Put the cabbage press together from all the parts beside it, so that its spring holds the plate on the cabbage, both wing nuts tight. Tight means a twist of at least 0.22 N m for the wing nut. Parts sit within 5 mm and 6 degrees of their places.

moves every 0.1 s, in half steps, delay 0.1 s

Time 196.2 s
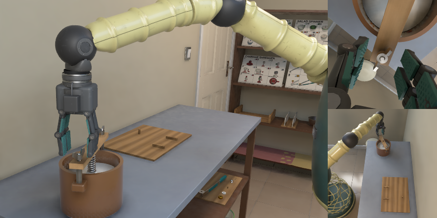C514 R452571424500600500599500515051e543485498

R500500500500392500500
R500500500500394500500e485526525
R500500500500394500500
R500500500500394500500e487526519
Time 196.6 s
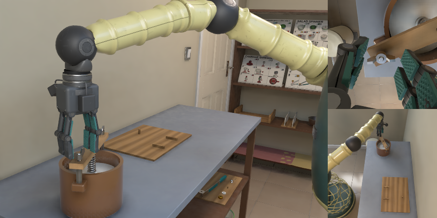C514 R452572424500600500557500582051e540491503

R500500500500394500500
R500500500500392500500e488528517
R502500499500392500500
R502500499502394499500e490526511
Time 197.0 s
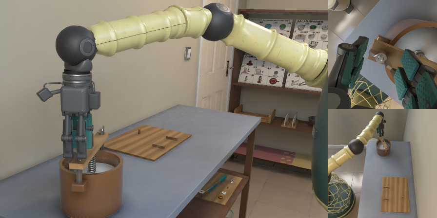C514 R452572424500600500478500598051e537496507

R500500500502396499500
R500500500500398500500e490524511
R500502500500398500500
R501500502500398500500e494520510
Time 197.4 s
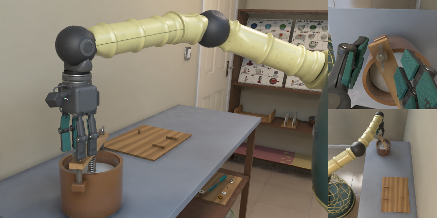C514 R452572424500600500415500553051e535501510

R502500499500398500500
R502500499500400500500e493522508
R500500500500398500500
R500502500500398500500e491522504
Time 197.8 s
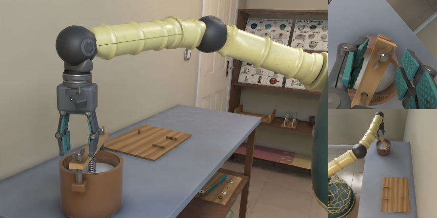C514 R452572424500600500402500479051e534506512

R500500500500398500500
R500500500500400500500e495516504
R500500500500400500500
R500500500500398500500e495520504
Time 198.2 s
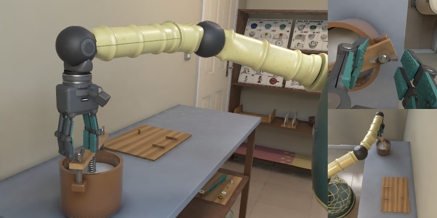C514 R452572424500600500445500416051e533509513

R500498500500398500500
R500500500500400500500e495518503
R502500499500398500500
R500502500500398500500e496514502
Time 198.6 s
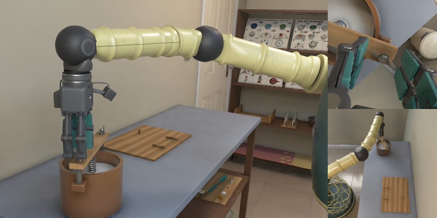C514 R452572424500600500520500402051e532513514

R500500500500414500500
R500500500500454500500
hold
hold
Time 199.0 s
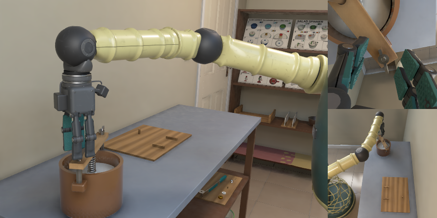C514 R452572424500600500557500418051e532514514

R500500500500508500460
R500500500500514500460e501502502
R502500499500526500460
R503500501500538500500
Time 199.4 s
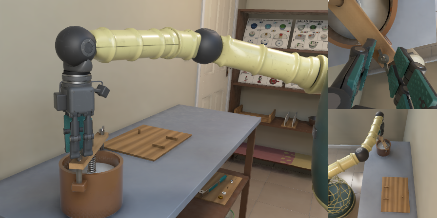C514 R452572424500600500547500412010e532514514

R499498503500558500500e500498500
R499498503500576500500
R500500500500588500500
R502500499500596500500e503484496
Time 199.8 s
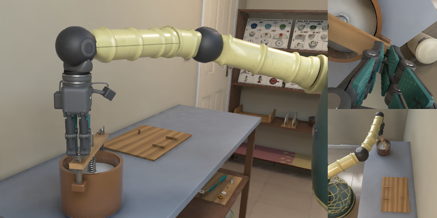C514 R452572424500600500495500400009e533512513

R500498500502600499500e505488496
R499498503502600499500e505488496
R501500502500602500500
R502500499500604500500e505484496
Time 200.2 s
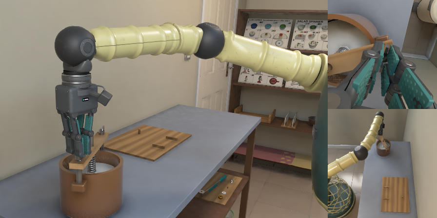C514 R452572424500600500427500431009e533509512

R502498499501604502500
R502500499500604500500e504482494
R502498499500604500500
R500500500500604500500e505482491
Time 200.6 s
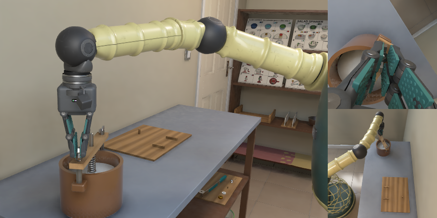C514 R452572424500600500400500504009e535504511

R500498500500604500500e504486494
R500500500500606500500
R500500500500606500500e508476489
R500498500500604500500e506480490
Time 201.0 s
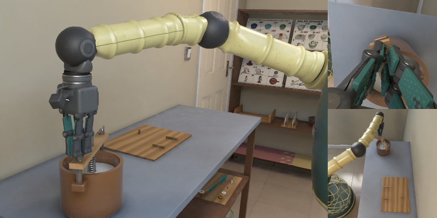C514 R452572424500600500433500575009e536500509

R498498501500604500500
R498498501500606500500e509478487
R500500500500604500500
R500500500500604500500e508478485
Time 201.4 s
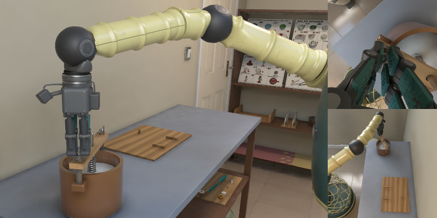C514 R452572424500600500507500600009e538495506

R501498502500604500500
R501498502500606500500e509476482
R501498502500606500500
R502500499500604500500e512476479
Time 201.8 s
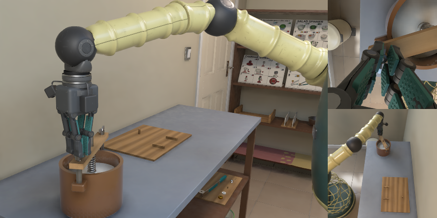C514 R452572424500600500576500564009e540490502

R502500499500604500500
R502500499500604500500e511478477
R500498500500604500500
R500498500500602500500e514478473
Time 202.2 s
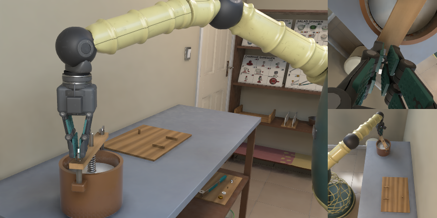C514 R452572424500600500600500491009e543485497

R500498500500570500500
R500500500500526500500
hold
hold
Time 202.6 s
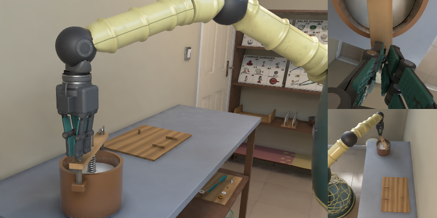C514 R452572424500600500592500460009e544483494

R500498500501454502540
R500498500500410500540e487520524
R501500502500394500540
R499502503500394500525e484526527
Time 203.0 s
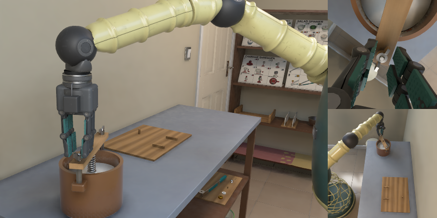C514 R452572424500600500599500513050e542486498

R502500499502394499500
R501500497500392500500e484530523
R500500500500392500500
R499502503500394500500e488526521
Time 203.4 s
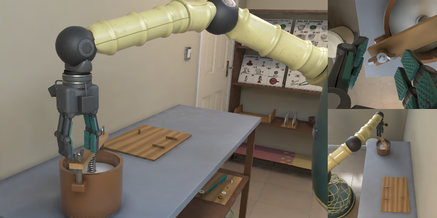C514 R452572424500600500558500581052e539492504

R500500500500394500500
R501500497500394500500e488528517
R501500497500392500500
R501502502500394500500e489526514
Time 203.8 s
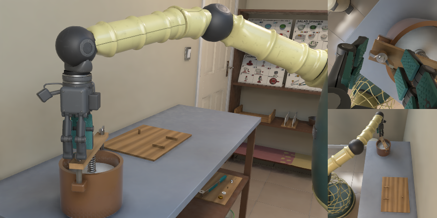C514 R452572424500600500480500598052e537497507

R501500502500396500500
R500500500500398500500e492524511
R500498500500398500500
R500500500500398500500e493522508
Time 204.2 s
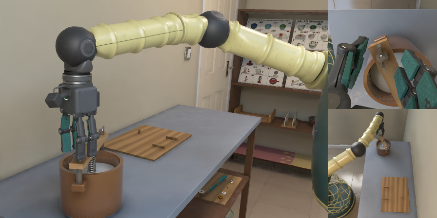C514 R452572424500600500416500555052e535502510

R502500499500398500500
R502502499500398500500e492522506
R500500500500400500500
R500502500500398500500e494520505
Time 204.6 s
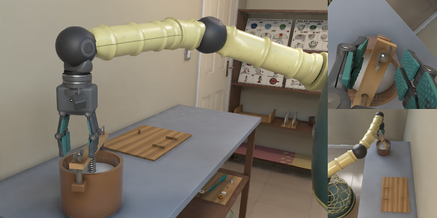C514 R452572424500600500402500481052e534506512

R500500500500398500500
R502500499500398500500e496518506
R502500499500398500500
R500500500500400500500e495520504
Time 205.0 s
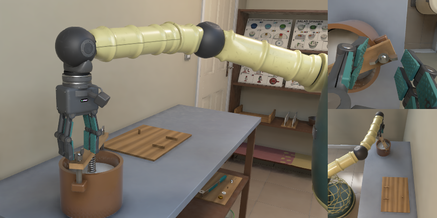C514 R452572424500600500444500417052e533510513

R500498500500398500500
R500500500500398500500e498516505
R500500500500400500500
R500500500500400500500e497514504
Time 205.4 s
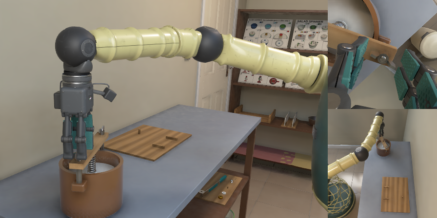C514 R452572424500600500518500402052e532513513

R500498500500410500500
R501500502500450500500
R500502500500486500500
R500500500500498500500
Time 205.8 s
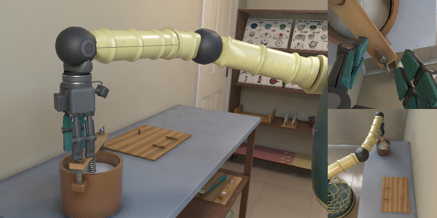C514 R452572424500600500556500417052e532515514

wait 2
R500500500500500500460
R500500500500500500460
R502500499500502500460
hold
